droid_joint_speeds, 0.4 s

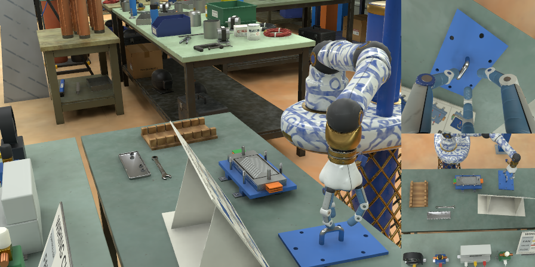R joints -82 75 -61 51 -120 -78 134, 375 547 79, 0 1 -100, 10 100 1, 40, tips 0 -28 147, 24 14 147, -24 13 147. Torso joints 593. Base. Camera 978 1385 703, -30 -88 -37, -94 34 -5

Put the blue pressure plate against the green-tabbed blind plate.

[0.00, 0.01, 0.00, 0.02, 0.01, 0.02, -0.01, 0.72, 0.000, 0.000, 0.000, 0.000, 0.000, 0.000, 0.000, 0.000, 0.000, 0.000, 0.000, 0.000, 0.000]
